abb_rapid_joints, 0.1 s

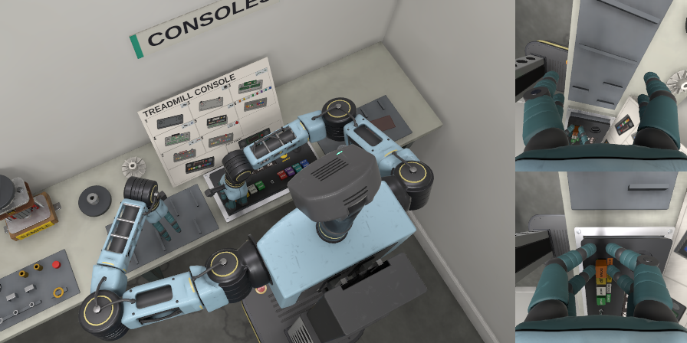R joints 73 1 -95 92 72 -77 92, 347 122 68, 0 14 -99, 100 1 0, 12, tips 19 -14 131, 19 14 131, -19 15 131, -19 -15 132. L joints 69 87 -79 125 -97 83 55, 367 344 130, 0 0 -100, 96 28 0, 112, tips 19 66 131, 19 -66 131, -19 -66 131, -19 66 131. Torso joints 677. Base. Camera -118 263 1435, 34 -17 -92, -45 -89 0
T_ROB_R: MoveAbsJ [72.5,1.3,-95.1,92.1,72.0,-77.2,91.7], vmax, fine, tool0;
T_ROB_R: g_MoveTo 12.0;
T_ROB_R: Set_thumb [18.6,-14.1,131.0];
T_ROB_R: Set_index [18.6,14.1,130.9];
T_ROB_R: Set_middle [-18.6,15.0,131.4];
T_ROB_R: Set_ring [-18.6,-14.8,131.5];
T_ROB_L: MoveAbsJ [68.7,86.7,-78.6,125.2,-96.9,82.7,55.3], vmax, fine, tool0;
T_ROB_L: g_MoveTo 111.7;
T_ROB_L: Set_thumb [18.6,66.1,131.2];
T_ROB_L: Set_index [18.6,-65.6,131.3];
T_ROB_L: Set_middle [-18.6,-65.7,131.3];
T_ROB_L: Set_ring [-18.6,65.9,131.0];
Set_torso [676.8];
Set_base [0.0,0.0,0.0];

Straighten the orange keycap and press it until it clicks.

T_ROB_R: MoveAbsJ [71.6,1.3,-95.9,91.5,71.1,-76.3,91.3], vmax, fine, tool0;
T_ROB_R: g_MoveTo 12.5;
T_ROB_R: Set_thumb [18.6,-14.6,131.2];
T_ROB_R: Set_index [18.6,13.6,130.9];
T_ROB_R: Set_middle [-18.6,6.0,128.4];
T_ROB_R: Set_ring [-18.6,-5.8,128.5];
T_ROB_L: Set_thumb [18.6,65.7,131.5];
T_ROB_L: Set_index [18.6,-66.0,131.7];
T_ROB_L: Set_middle [-18.6,-66.0,131.7];
T_ROB_L: Set_ring [-18.6,65.0,131.5];
Set_base [0.0,-0.1,0.0];
